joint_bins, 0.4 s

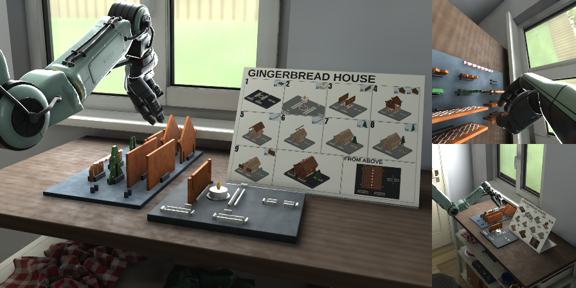R joints 8 27 94 11 -83 -62, 737 -75 144, 26 -41 -87, 70 70 -12, 16, tips 19 39 148, 31 74 150, 8 73 150, -13 48 79. Torso joints 715. Base. Camera -195 -501 351, 93 27 -26, 28 -96 2

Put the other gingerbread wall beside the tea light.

128 148 89 154 119 73 34 128 128 128 128 128 128 128 128 128 128 128 128 128 128 128 128
